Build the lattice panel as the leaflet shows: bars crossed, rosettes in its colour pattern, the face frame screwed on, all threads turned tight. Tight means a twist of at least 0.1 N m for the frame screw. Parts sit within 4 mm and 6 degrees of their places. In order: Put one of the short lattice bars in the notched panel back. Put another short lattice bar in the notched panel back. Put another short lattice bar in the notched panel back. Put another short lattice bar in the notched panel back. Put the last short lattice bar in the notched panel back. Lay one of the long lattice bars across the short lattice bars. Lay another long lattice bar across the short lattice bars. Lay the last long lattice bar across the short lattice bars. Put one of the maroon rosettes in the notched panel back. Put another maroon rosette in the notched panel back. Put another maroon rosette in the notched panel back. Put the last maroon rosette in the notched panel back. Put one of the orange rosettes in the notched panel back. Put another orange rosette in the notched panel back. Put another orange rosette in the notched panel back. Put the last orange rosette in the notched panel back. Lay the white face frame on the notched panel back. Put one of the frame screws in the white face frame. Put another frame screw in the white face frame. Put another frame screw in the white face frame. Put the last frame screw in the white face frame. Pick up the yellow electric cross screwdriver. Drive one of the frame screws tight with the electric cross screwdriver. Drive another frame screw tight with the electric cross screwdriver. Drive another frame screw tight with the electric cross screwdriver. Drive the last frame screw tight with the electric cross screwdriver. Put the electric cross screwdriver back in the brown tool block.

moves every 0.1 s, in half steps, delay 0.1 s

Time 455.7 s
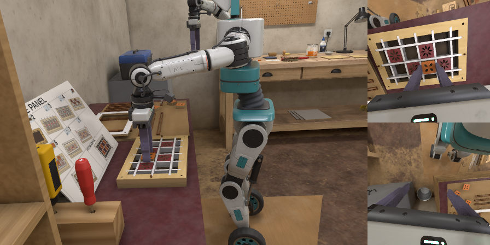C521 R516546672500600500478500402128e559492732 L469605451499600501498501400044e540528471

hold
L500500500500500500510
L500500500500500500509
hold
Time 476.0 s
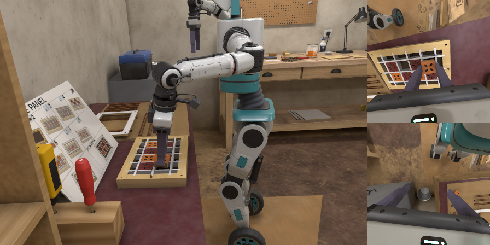C521 R516546672500600500478500402128e559492732 L481601438486598514497514401044e552533470

L505506496
L505508496
L501508497
L500508500494500496500
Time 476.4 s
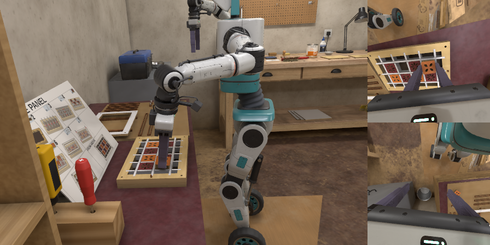C521 R516546672500600500478500402128e559492732 L482603437486598514498514401044e553533470

L499506503488500489500
L497506503484500484500
L497506503486500484500
L498508501490500489500
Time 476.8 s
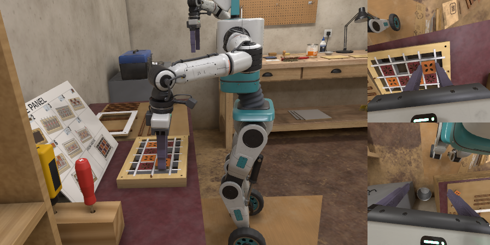C521 R516546672500600500478500402128e559492732 L482604438495600505499505400044e551532470

L498510501491500493500
L498506501494500496500
hold
hold
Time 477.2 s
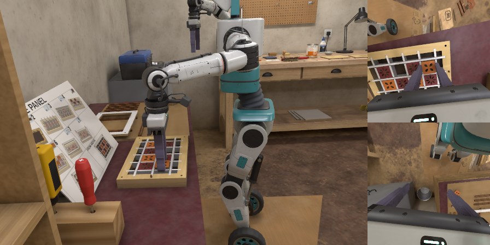C521 R516546672500600500478500402128e559492732 L481606438500600500499500400044e549531470

L500500500500500500510
L500500500500500500509
hold
hold
L500496506
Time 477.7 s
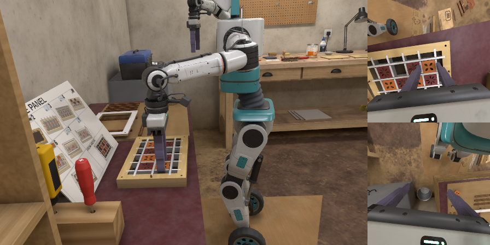C521 R516546672500600500478500402128e559492732 L481606438500600500499500400053e548530470

L502486518
L502474542500502500500
L501464574500504500500
L502462595500506500508e530514500
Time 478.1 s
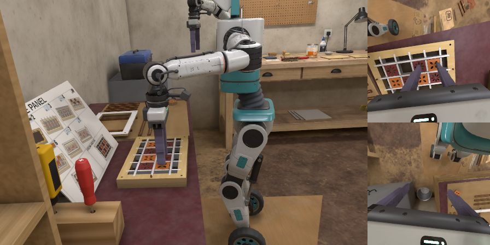C521 R516546671500600500478500402128e559492732 L481602444500600500498500400053e551531470

L502462603500508500500
L500466608502508499500
L501470610502508499500
L499474613502510499500
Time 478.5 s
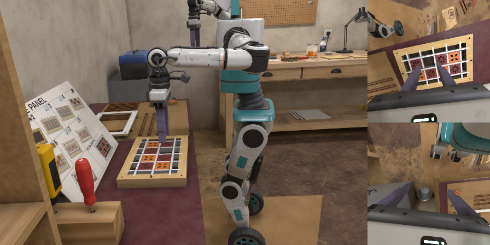C521 R516546671500600500478500402128e559492732 L481594467499600499492499400061e556533470

L499478613504512499500e483498500
L496482614504512499500e477502500
L496488614504512499500
L494494615502514499500
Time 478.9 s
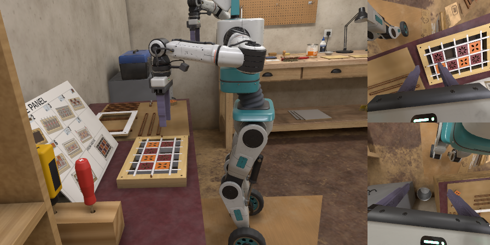C521 R516546671500600500478500402128e559491732 L481589494499600500483499402061e551532470

L496500616502514499500
L494500616502514499500
L494502615502514499500
L494502615504514499500
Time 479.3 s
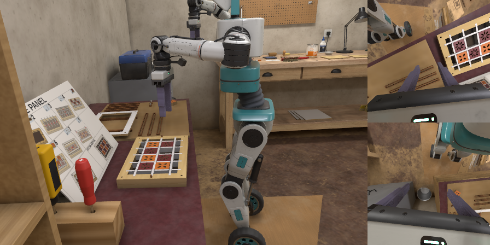C521 R516546672500600500478500402128e559491732 L479589516499600499474499404061e542528471

L495502612504514499500
L495500612503514501500
L498496613503514501500
L498494613502514499500e404470559
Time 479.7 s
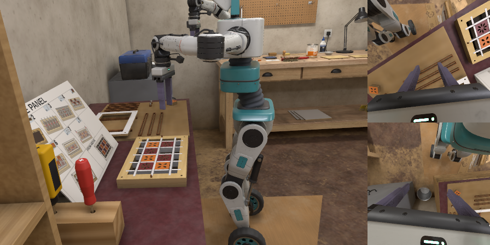C521 R516546671500600500478500402128e559491732 L478589541499600500464500407061e523523477

L499492613502514499500
L499488613500514500500
L501488612500514500500
L499488613502514499500e427476587
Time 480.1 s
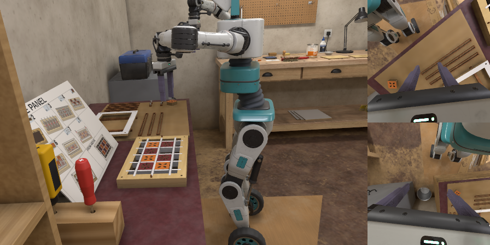C521 R516546671500600500478500402128e559492732 L478587565500600499454499411061e502517491

L501488612502512499500e436474595
L501490612503510501500
L504494613503510501500
L503502611500512500500
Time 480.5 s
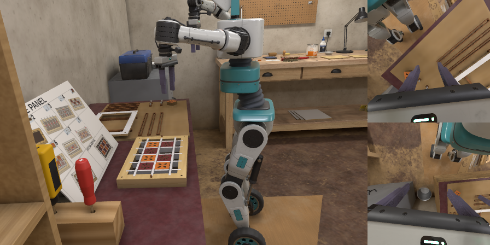C521 R516546672500600500478500402128e559492731 L478585590500600500446500416061e487511512

L503512611500510500500
L502532603503508501500e476508602
L503556586503508501500
L502566561
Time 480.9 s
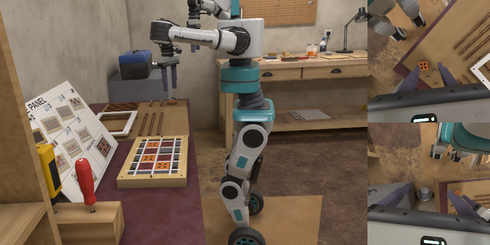C521 R516546672500600500478500402128e559492732 L478590613500600499441500420061e479512536

L501558532
L499538509
L498516501
hold
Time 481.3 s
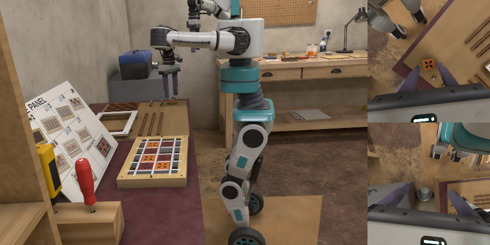C521 R516546671500600500478500402128e559492732 L479600619500600500440500420061e477518546

hold
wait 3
L502500499
hold
hold
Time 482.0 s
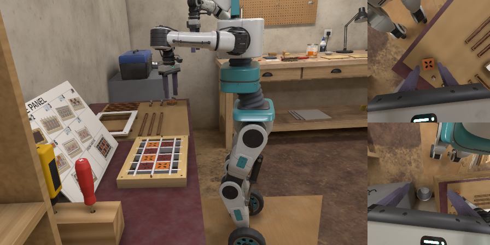C521 R516546672500600500478500402128e559492732 L479600619500600500439500420061e477518545

hold
L500516500
L500532500
L500538500
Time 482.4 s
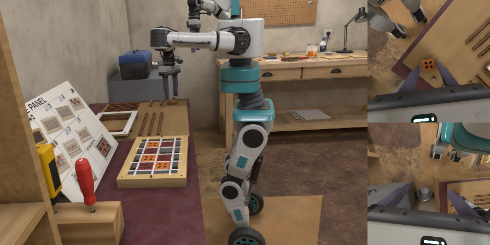C521 R516546672500600500478500402128e559492732 L479602619500600500439500420061e477519545

L500532500
L501518502
hold
hold
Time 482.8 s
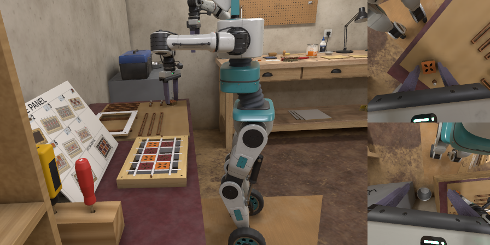C521 R516546672500600500478500402128e559492732 L479608619500600500439500420061e477523546

L499500498500500500460
L499500498500500500460
L500500500500500500460
L500500500500500500460
L500500500500500500490
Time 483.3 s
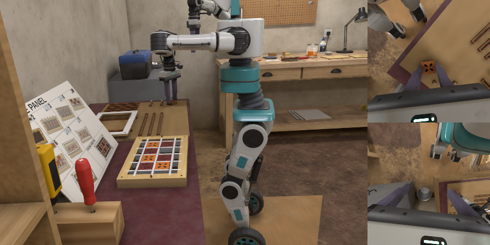C521 R516546671500600500478500402128e559492732 L479608619500600500439500420044e477523546

L500500500500500500490
L500498500500500500490
L500488500
L499478498
L500470489e502478487
L502464476e503472473
